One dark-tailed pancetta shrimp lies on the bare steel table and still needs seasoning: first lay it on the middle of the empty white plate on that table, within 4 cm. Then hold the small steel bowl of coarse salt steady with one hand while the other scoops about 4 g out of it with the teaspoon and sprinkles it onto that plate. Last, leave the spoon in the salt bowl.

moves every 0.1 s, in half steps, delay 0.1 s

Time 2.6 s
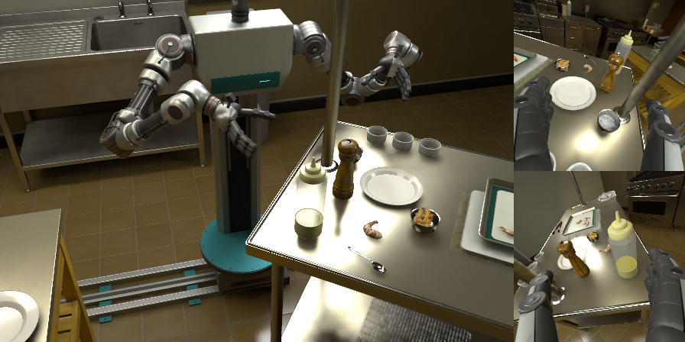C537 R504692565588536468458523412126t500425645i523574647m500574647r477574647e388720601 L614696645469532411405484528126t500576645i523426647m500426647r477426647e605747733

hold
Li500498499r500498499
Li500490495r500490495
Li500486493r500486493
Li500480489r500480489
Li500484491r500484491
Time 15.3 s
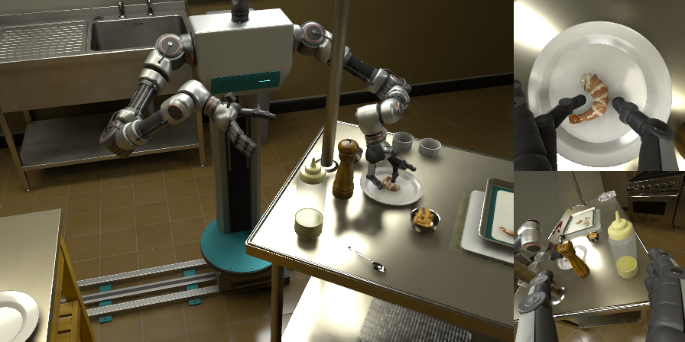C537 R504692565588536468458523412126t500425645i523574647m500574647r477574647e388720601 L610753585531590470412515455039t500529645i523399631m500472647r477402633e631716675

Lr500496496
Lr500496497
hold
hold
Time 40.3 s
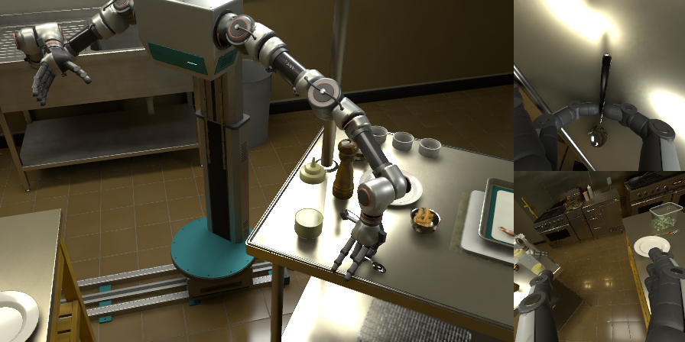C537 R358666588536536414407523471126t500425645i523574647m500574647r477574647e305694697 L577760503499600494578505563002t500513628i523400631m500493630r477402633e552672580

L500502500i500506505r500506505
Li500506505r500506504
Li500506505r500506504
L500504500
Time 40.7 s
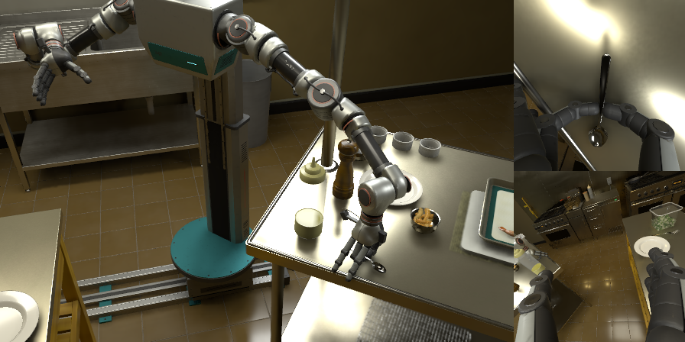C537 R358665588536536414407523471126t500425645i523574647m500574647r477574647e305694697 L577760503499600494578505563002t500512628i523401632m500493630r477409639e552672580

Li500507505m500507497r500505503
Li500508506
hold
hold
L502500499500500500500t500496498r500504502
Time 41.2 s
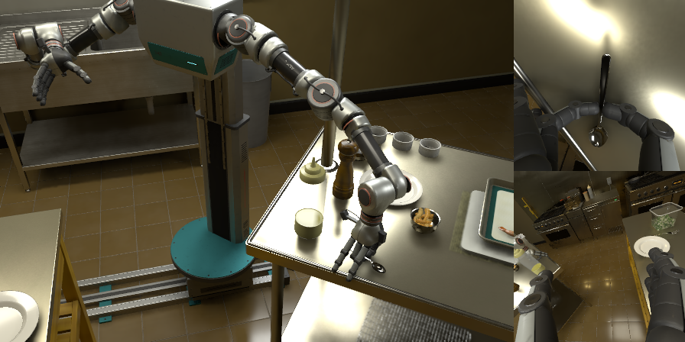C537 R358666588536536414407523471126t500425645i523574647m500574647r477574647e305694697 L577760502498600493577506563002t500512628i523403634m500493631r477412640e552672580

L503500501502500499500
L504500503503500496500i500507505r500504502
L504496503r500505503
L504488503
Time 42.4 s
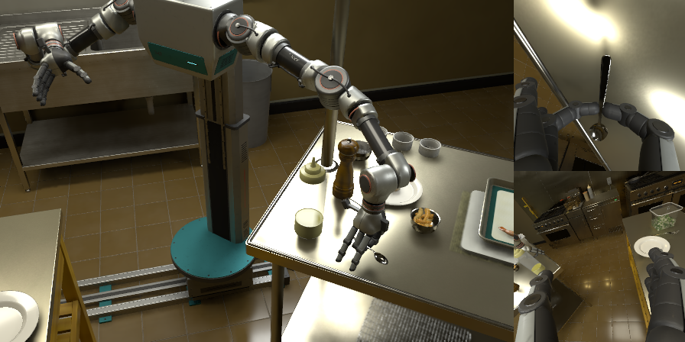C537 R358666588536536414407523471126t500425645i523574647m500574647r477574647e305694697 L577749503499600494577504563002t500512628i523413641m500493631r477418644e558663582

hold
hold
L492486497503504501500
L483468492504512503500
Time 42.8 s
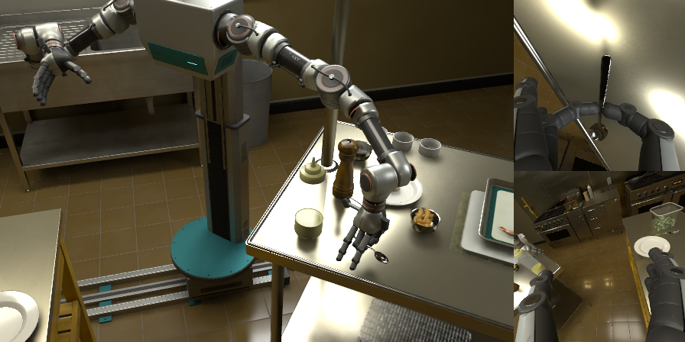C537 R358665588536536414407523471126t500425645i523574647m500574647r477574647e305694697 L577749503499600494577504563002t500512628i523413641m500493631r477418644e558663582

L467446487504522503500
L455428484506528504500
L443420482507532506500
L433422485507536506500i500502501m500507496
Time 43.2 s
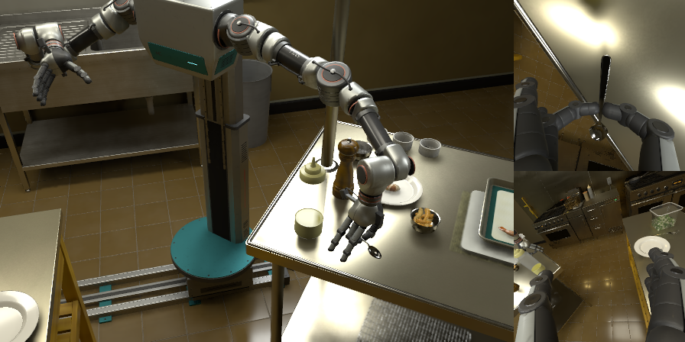C537 R358665588536536414407523471126t500425645i523574647m500574647r477574647e305694697 L569735500496600498587504549002t500512628i523413641m500493631r477418644e556659580

L429428489506538504500
L426436493504536505500
L420444500503536505500i500502501
L416448504502538504500
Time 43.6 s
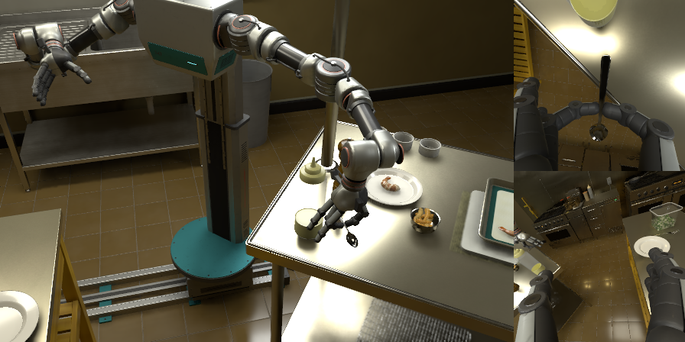C537 R358666588536536414407523471126t500425645i523574647m500574647r477574647e305694697 L556722498493600503596506526001t500512628i523415642m500493631r477418644e555655578

L413456508500536504500
L409462509501536506500
L407468515500538504500
L405476518498538505500i500502501
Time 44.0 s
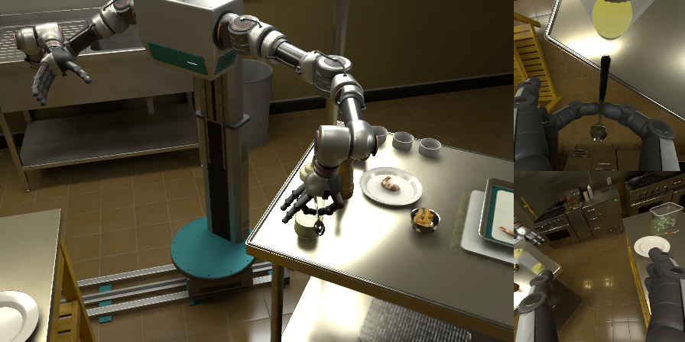C537 R358665588536536414407523471126t500425645i523574647m500574647r477574647e305694697 L537712499491599505600509499001t500512628i523416643m500493631r477418644e555653578

L403482523498536505500
L402486526498536505500
L402490530496536506500
L402496535496536506500
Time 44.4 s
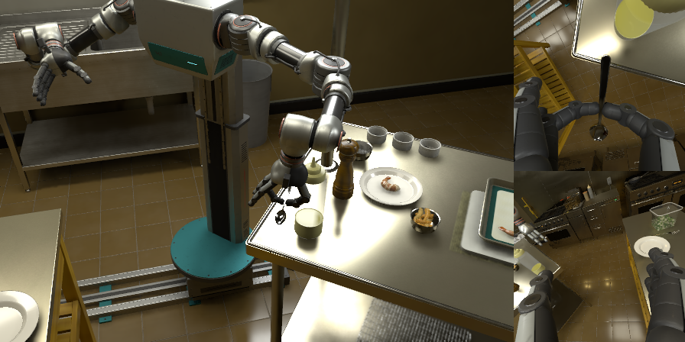C537 R358665588536536414407523471126t500425645i523574647m500574647r477574647e305694697 L513707505490599506594511467001t500512628i523418644m500493631r477418644e553653576

L401500538495536504500
L401504539495538504500e485498487
L402508546494538507500
L404510549494536507500
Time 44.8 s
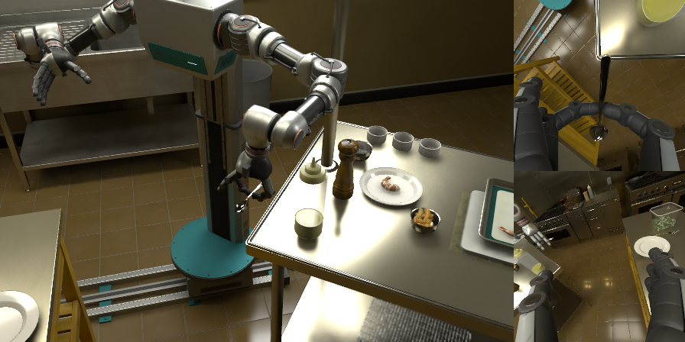C537 R358665588536536414407523471126t500425645i523574647m500574647r477574647e305694697 L491707513488599505580512442001t500512628i523418644m500493631r477418644e550654574

L406514553494536507500
R501498502 L406516553494536507500
R503494507504500498500 L409520556492536506500
R508490516508498498500 L411522559492536506500
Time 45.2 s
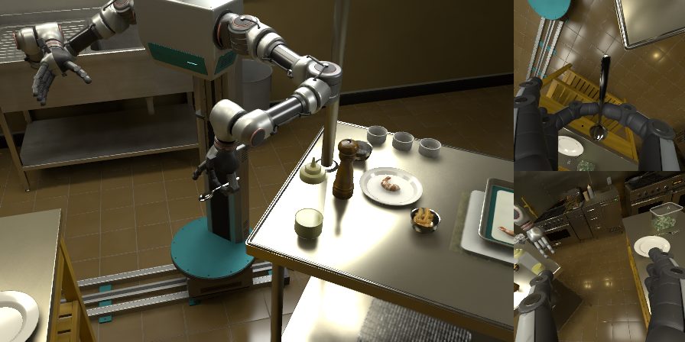C537 R358665588536536414407523471126t500425645i523574647m500574647r477574647e305693697 L470711524485599503561512422001t500512628i523418644m500493631r477418644e545656571

R516482530513498499500 L413522565493534508500
R523474540518498496500 L417524568493534508500
R528470546522496496500 L420526570491536509500
R534472548522496496500 L423528571491536509500e468514484
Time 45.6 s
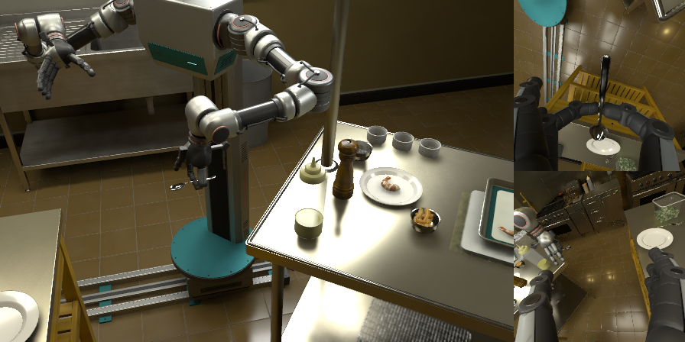C537 R361662594538543418408527472126t500425645i523574647m500574647r477574647e303689696 L453715537482598501541509409001t500512628i523418644m500493631r477418644e541659568

R535474547522498496500 L424530573491534509500e466514483
R537476547521498497500 L427530576489534510500e466518485
R539480546522498499500 L431532579490536511500e463522486
R544482546522498499500 L436532581490534511500
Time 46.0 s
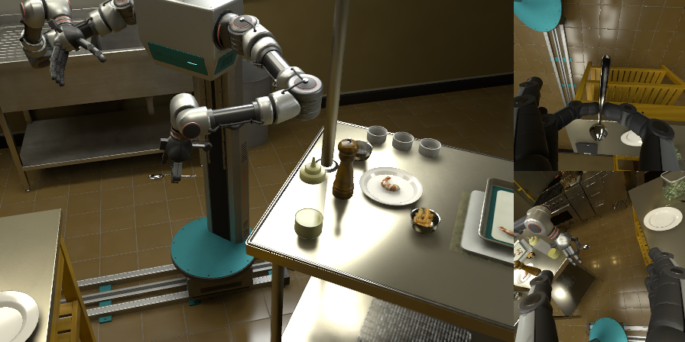C537 R369656606540556428409535476126t500425645i523574647m500574647r477574647e300677689 L435722555475597499512502401001t500512628i523418644m500493631r477418644e531664563

R547486544520498500500 L441532583490534511500
R550490541518498500500 L445532585488534512500
R551494538517500503500 L448532588486532513500
R553498537515500504500 L454532590486532513500
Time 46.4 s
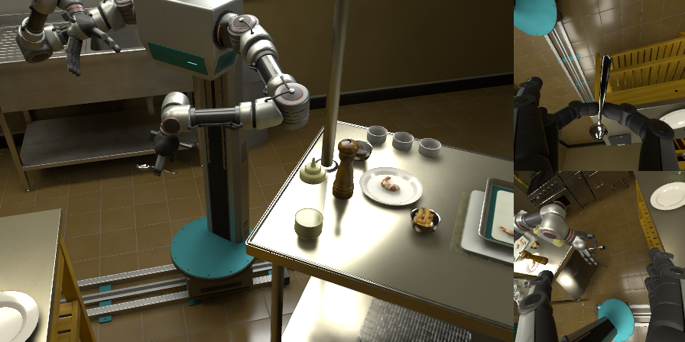C537 R378653614540565435409537481126t500425645i523574647m500574647r477574647e301671683 L423729570467595498489494401001t500512628i523418644m500493631r477418644e524668562

R552502531513500505500 L458530590486532513500e457528493
R549506525512500503500 L461530591487532515500e456530496
R543506522510502502500 L466530593487532515500e456536501
R536506516506500504500 L472530595485530516500e456542505
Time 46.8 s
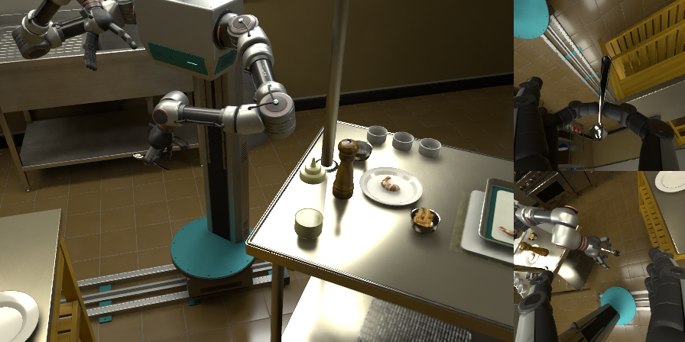C537 R390654622538573443408536486126t500425645i523574647m500574647r477574647e305662671 L412736593456590497465480409001t500512628i523418644m500493631r477418644e512677560

R525504511504500503500 L477528592485528516500e458544509
R515504508503500501500 L482528588485526516500e461546511
R506502504 L484524580487524515500e467544513
L488518569489520514500e471540514
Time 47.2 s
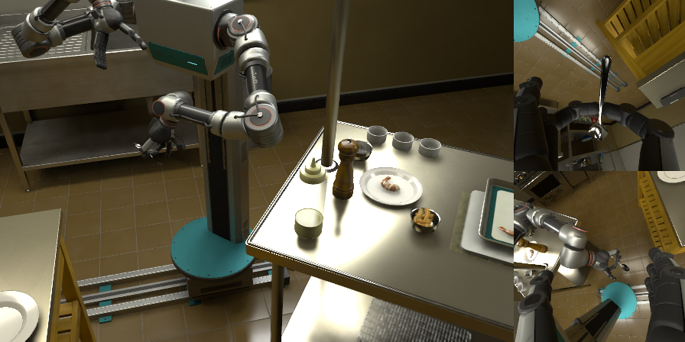C537 R395655625536575444407535487126t500425645i523574647m500574647r477574647e307660668 L407742612445584497450465421001t500512628i523418644m500493631r477418644e503687563

L493512552492514511500
L497508532494510507500
L499504516
hold
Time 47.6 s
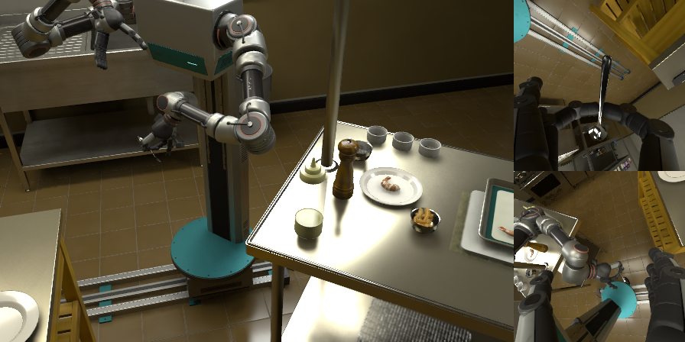C537 R395655625536575445407535487126t500425645i523574647m500574647r477574647e307660667 L405745622439579498445457429001t500512628i523418644m500493631r477418644e500692565

hold
hold
Le511514510
Le529544529
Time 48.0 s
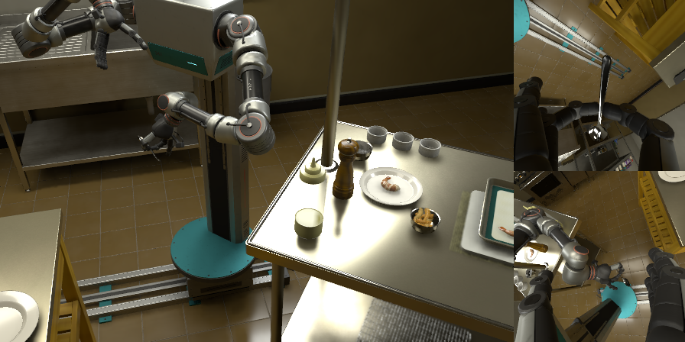C537 R395655625536575445407535487126t500425645i523574647m500574647r477574647e307660668 L405745622439579498445457429001t500512628i523418644m500493631r477418644e501694566

R503500501 Le541564545
Le541570554
Le539568559
Le535568565
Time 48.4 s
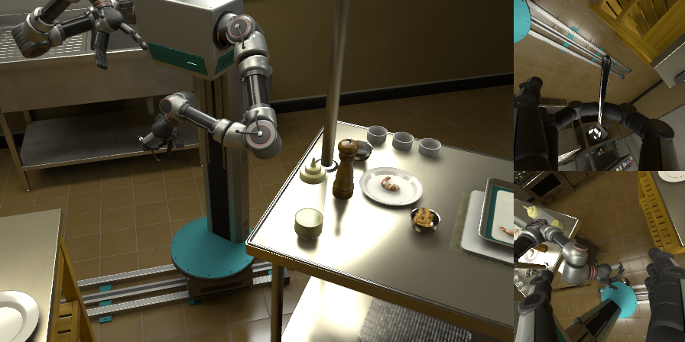C537 R396655625536575445407535487126t500425645i523574647m500574647r477574647e307660667 L405745622440580499445457428001t500512628i523418644m500493631r477418644e509708576

Le531566572
Le527564578
Le521562583
Le517560589
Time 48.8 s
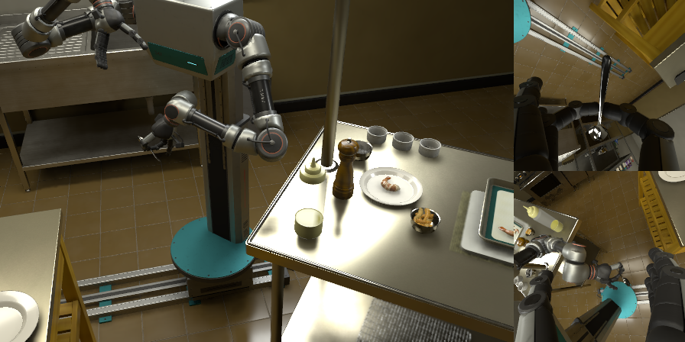C537 R395655625536575445407535487126t500425645i523574647m500574647r477574647e307660667 L405745622440580499445457428001t500512628i523418644m500493631r477418644e515721593

R500500500 Le511558594
Le505554599
Le499550606
L498500501e493544612
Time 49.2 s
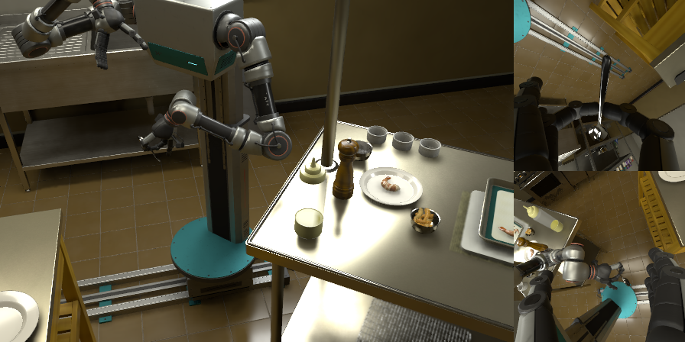C537 R395655625536575445407535487126t500425645i523574647m500574647r477574647e307660667 L405745622440580499445457428001t500512628i523418644m500493631r477418644e516731608

Le485538615
Le476532619
Le478522594
hold
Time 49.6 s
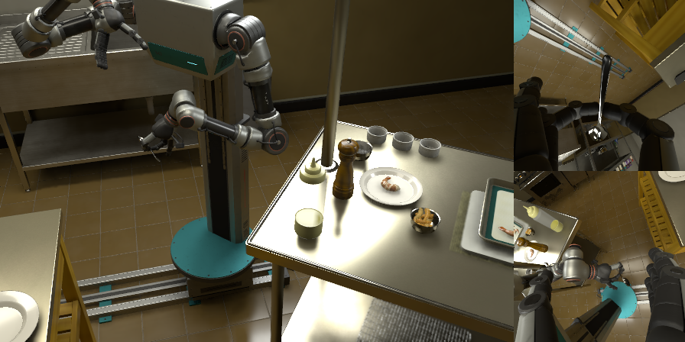C537 R395655625536575445407535487126t500425645i523574647m500574647r477574647e307660667 L405745622440580499445457428001t500512628i523418644m500493631r477418644e512740637

hold
hold
hold
L500500500
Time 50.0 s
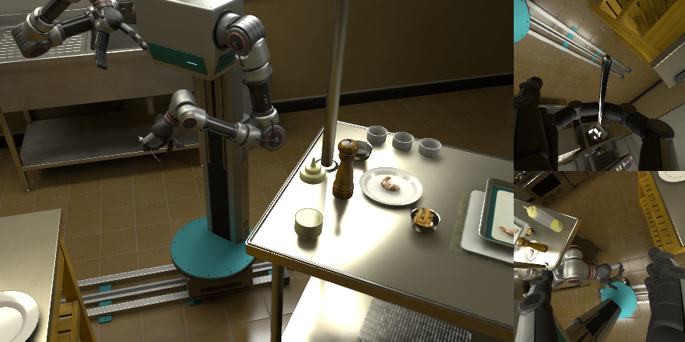C537 R395655624536575445407535487126t500425645i523574647m500574647r477574647e307660667 L405745622439580498445457428001t500512628i523418644m500493631r477418644e512740638

B500501503
B499501509
B497502518
B497503526
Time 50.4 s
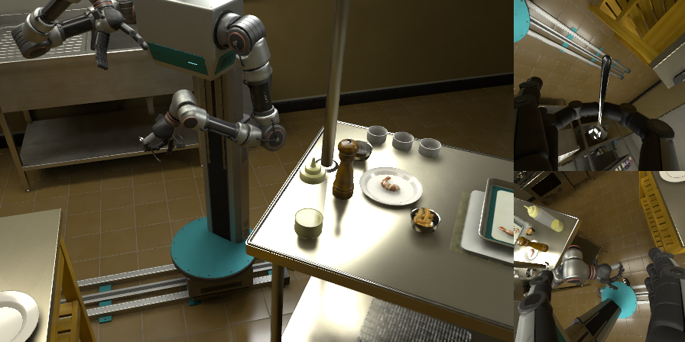C537 R397655624537575445408535485126t500425645i523574647m500574647r477574647e309660664 L407745622440580497446457427001t500512628i523418644m500493631r477418644e514740640

B496504534
B495506541
B494507548
B493508554
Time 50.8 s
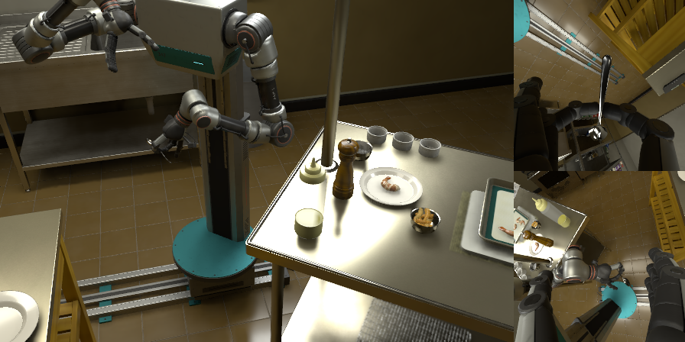C537 R408655619543575450410535475126t500425645i523574647m500574647r477574647e317660648 L418745618440580491455457422001t500512628i523418644m500493631r477418644e524740649

B492509560
B492510566
B493512571
B492514574
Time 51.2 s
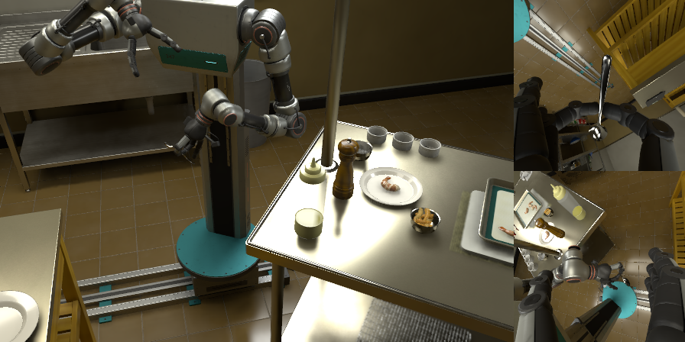C537 R429655614552575459416535459126t500425645i523574647m500574647r477574647e335660624 L439745615443580480470457415001t500512628i523418644m500493631r477418644e538740665

B492515577
B493516580
B494516582
B495517583
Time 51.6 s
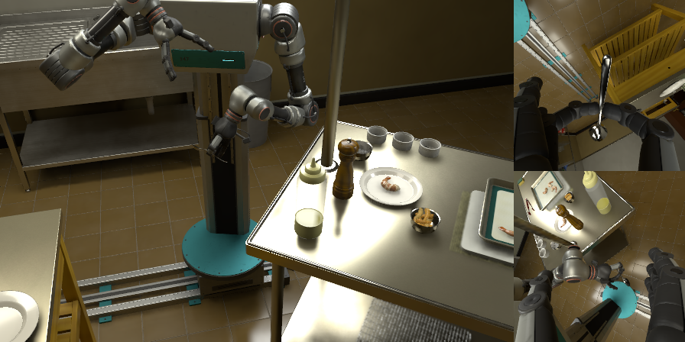C537 R458655611560575472428535440126t500425645i523574647m500574647r477574647e365660599 L467745615449580467491457410001t500512628i523418644m500493631r477418644e551740687

B496517583
L500500500 B497518582
B498517580
B499517578
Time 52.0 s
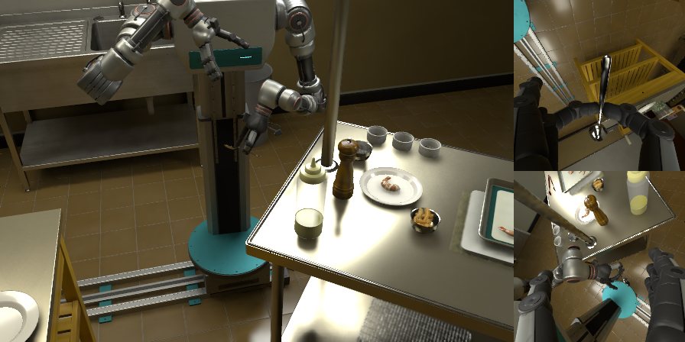C537 R488655614565575488445535424126t500425645i523574647m500574647r477574647e401660579 L496745620459580455514457411001t500512628i523418644m500493631r477418644e560740711

B500516576
B501515572
B502513567
B502512561
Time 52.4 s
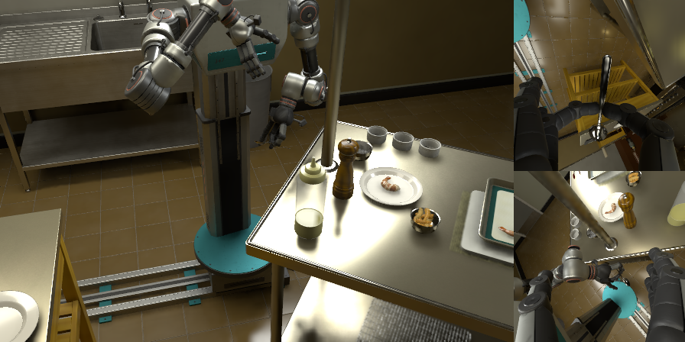C537 R514655623566575503464535414126t500425645i523574647m500574647r477574647e436660568 L521745630470579447533457416001t500512628i523418644m500493631r477418644e563740732

B502511556
B503509550
B503507543
B502506536
